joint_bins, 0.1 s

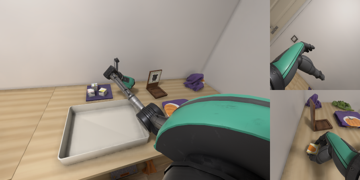R joints 46 26 -5 67 -27 -105 133, 560 -551 853, 37 -44 -81, -77 -64 -1, 21, tips 15 22 125, 15 71 125, 6 44 63, -10 41 57, -22 41 51. L joints 58 50 -5 108 84 -46 76, 555 212 1337, 27 -96 3, -94 -28 -19, 96, tips 15 12 123, 21 -106 124, 4 -106 125, -13 -107 122, -28 -104 102. Torso joints 221. Base. Head -48 31. Camera 127 -68 1286, 49 -64 -59, -74 -66 11

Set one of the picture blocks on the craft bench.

128 128 128 128 128 128 128 17 128 128 128 128 128 128 128 128 128 128 128 128 128 128 128 128 128 128 128 128 128 128 255 128 128 128 128 128 128 128 128 128 128 128 128 128 128 128 128 128 128 128 128 128
